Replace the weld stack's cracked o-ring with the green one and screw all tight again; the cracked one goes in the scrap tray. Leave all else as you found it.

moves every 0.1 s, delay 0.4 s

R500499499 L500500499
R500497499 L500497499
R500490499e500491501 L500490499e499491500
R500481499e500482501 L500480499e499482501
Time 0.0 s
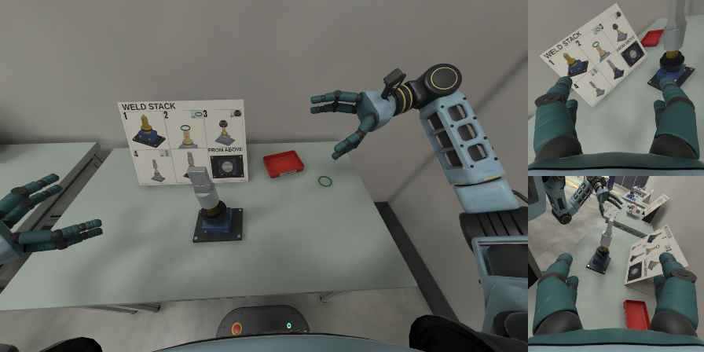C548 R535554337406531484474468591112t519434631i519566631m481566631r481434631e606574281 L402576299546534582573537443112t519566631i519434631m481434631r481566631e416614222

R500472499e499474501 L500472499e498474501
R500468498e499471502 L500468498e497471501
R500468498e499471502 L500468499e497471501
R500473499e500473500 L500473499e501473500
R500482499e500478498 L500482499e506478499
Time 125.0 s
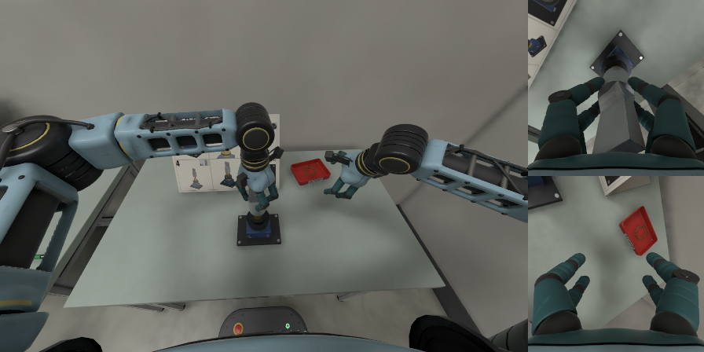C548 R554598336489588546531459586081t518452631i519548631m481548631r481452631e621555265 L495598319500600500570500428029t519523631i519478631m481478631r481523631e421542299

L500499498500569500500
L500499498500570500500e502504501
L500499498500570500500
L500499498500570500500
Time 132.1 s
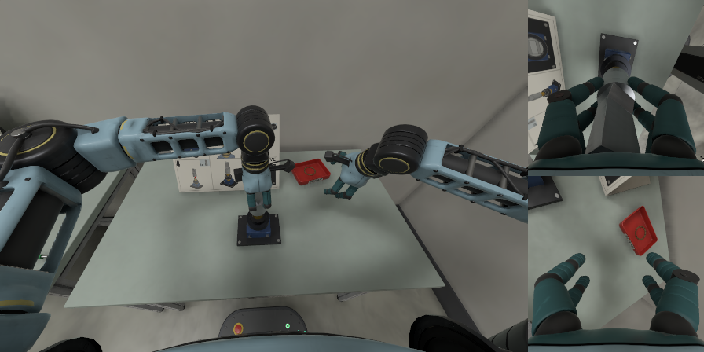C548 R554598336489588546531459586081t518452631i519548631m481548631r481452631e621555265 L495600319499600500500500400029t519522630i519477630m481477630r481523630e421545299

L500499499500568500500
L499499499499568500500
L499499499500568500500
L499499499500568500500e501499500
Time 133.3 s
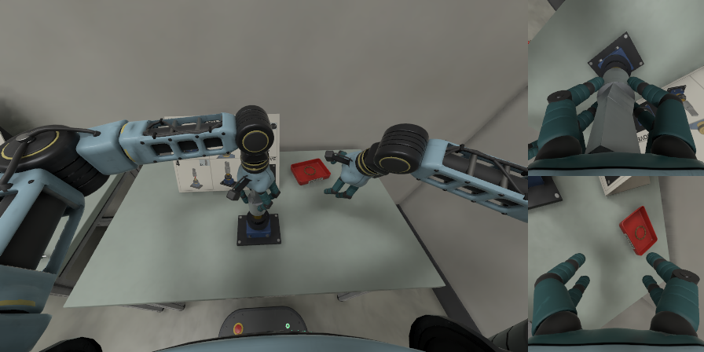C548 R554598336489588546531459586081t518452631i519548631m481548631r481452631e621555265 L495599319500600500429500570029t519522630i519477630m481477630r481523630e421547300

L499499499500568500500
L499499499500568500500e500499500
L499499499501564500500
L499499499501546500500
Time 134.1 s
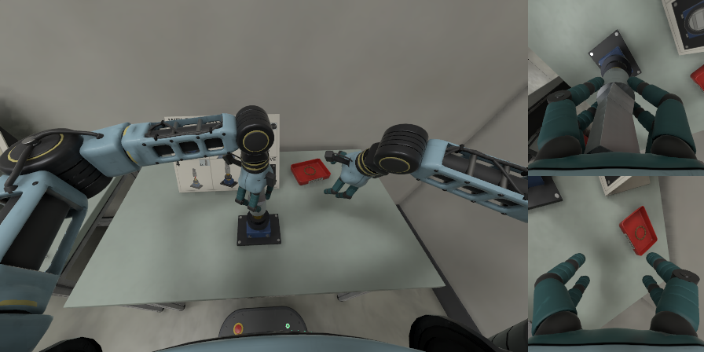C548 R554598336489588546531459586081t518452631i519548631m481548631r481452631e620555265 L495600319500600500568500574029t519522630i519477630m481477630r481523630e421548300

L499499499500500500500t499481493i501531485m501531485r501470486
Lt499478491i501535482m501534482r501466483
L499499499500499500500t499489496i500519493m500519493r500481493
L499499499500498500500t500501500i500499500m500499500r500501500
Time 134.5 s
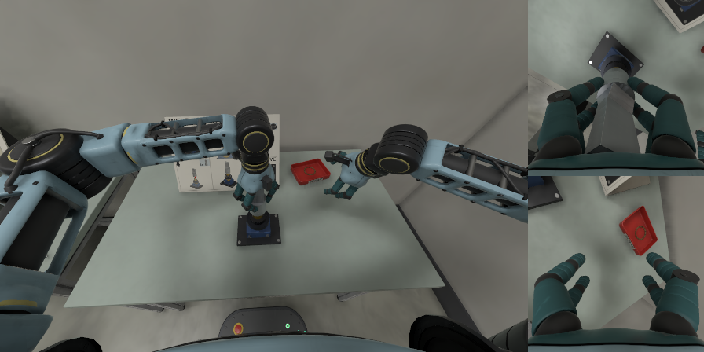C548 R554598336489588546531459586081t518452631i519548631m481548631r481452631e620555265 L495600319500600500577500564029t519522630i519477630m481477630r481523630e421548300

L499499499500496500500t500502500i500498500m500498500r500502500
L499499499500493500500t500504500i500496500m500496500r500504500
L499499499500480500500t500508500i500492500m500492500r500508500
L499499499501459500500t499510500i500491500m500491500r500510500
L499499499501440500500t499506501r500507501
L499499499500430500500i500497501m500497501r500503501e501496500
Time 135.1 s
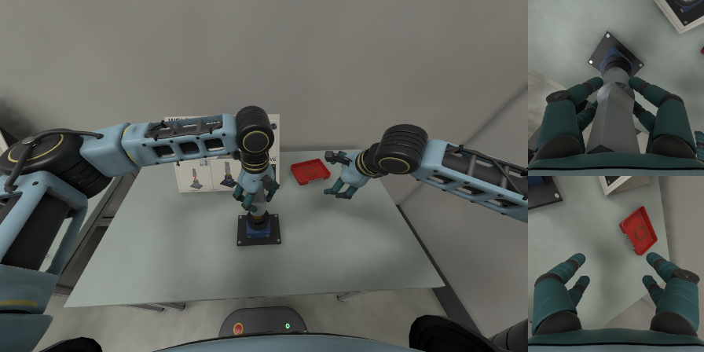C548 R554598336489588546531459586081t518452631i519548631m481548631r481452631e620555265 L495600319500600500575500566034t519525630i519474631m481474631r481525630e421548300

L499500499500426500500
L499500499500425500500
L499500499500425500500
L499499499500425500500
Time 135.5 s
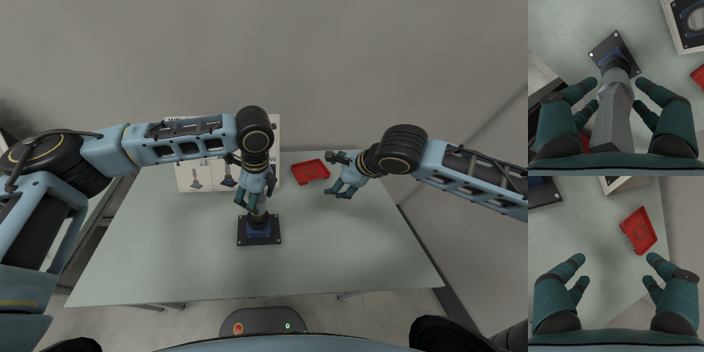C548 R554598336489588546531459586081t518452631i519548631m481548631r481452631e620555265 L495600319500600500537500593052t519534631i519466631m481466631r481534631e421548300

L499499499500425500500e500498500
L499500499500425500500
L499500499500425500500
L499500499500425500500e501496500
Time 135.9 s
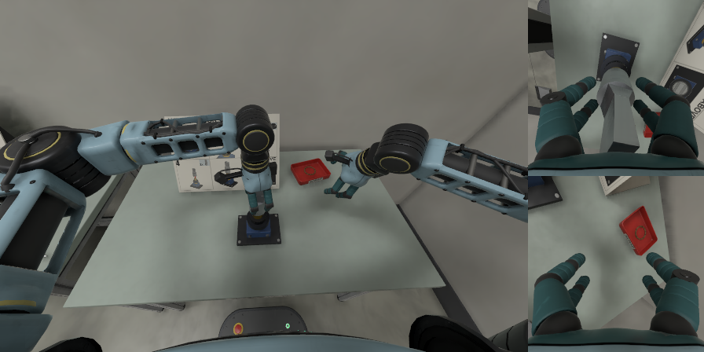C548 R554598336489588546531459586081t518452631i519548631m481548631r481452631e620555265 L495599319500600500454500589052t518534631i519466631m481466631r481534631e421547300

L499499499501425500500
L499499499501425500500
L499499498501425499500
L499500498500425499500e501496500
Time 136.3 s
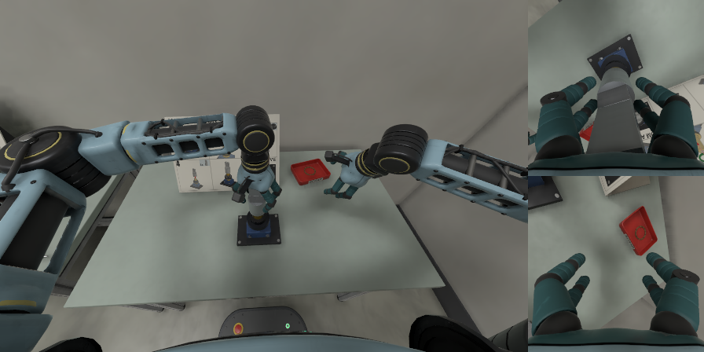C548 R554598336489588546531459586081t518452631i519548631m481548631r481452631e620555265 L495600319499600500403499522052t518534631i519466632m481466631r481534631e421547300

L499500499500425499500
L499499499500425500500
L499499499500425500500
L499499499500426500500
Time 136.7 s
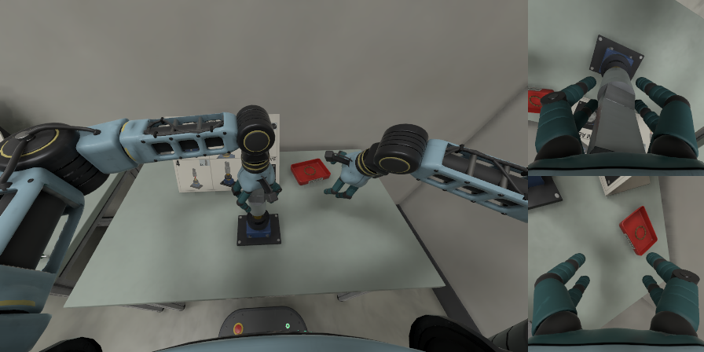C548 R554598336489588546531459586081t518452631i519548631m481548631r481452631e620555265 L495599319499600500420500440052t518534631i519466632m481466631r481534631e421545300

L499500499501426500500e501497500
L499500499501425500500
L499499499501438500500
L499499499500461499500
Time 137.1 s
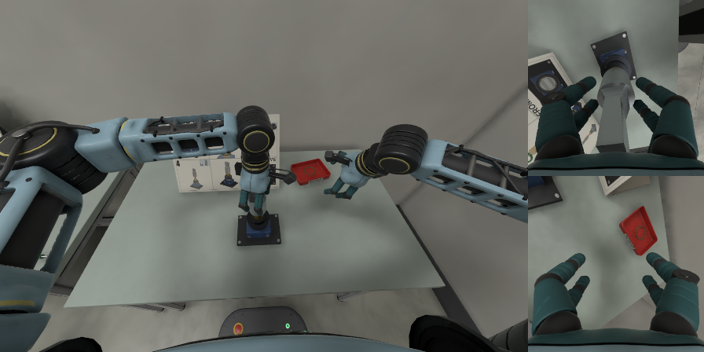C548 R554598336489588546531459586081t518452631i519548631m481548631r481452631e620555265 L495600319499600500493500400052t518534631i519466632m481466631r481534631e421545300

L499499499500482500500
hold
hold
hold
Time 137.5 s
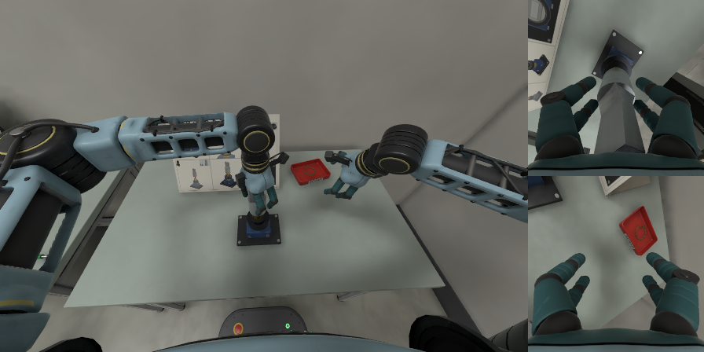C548 R554598336489588546531459586081t518452631i519548631m481548631r481452631e620555265 L495600319499600500566500425052t518534631i519466632m481466631r481534631e421544299

L499500498500503500500t500494500i500506500m500506500r500494500
L499500498500505499500t500488500i500512500m500512500r500488500
L499500498500507499500t500488500i500512500m500512500r500488500
L499500499500511500500t500495500i500506499m500506499r500494499
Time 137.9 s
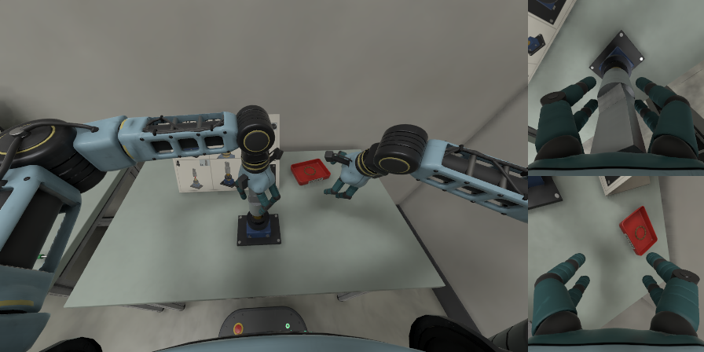C548 R554598336489588546531459586081t518452631i519548631m481548631r481452631e620555265 L495600319499600500573500432052t518534631i519466632m481466631r481534631e421544299

L499499499500527500500t500493498i500513496m500513496r500488496e501498500
L499500499500546500500t500482493i500529488m500529488r500472488
L499499499500561500500t500476490i500536482m500536482r500465483
L499499499500567500500t500475488i500538479m500538479r500463480
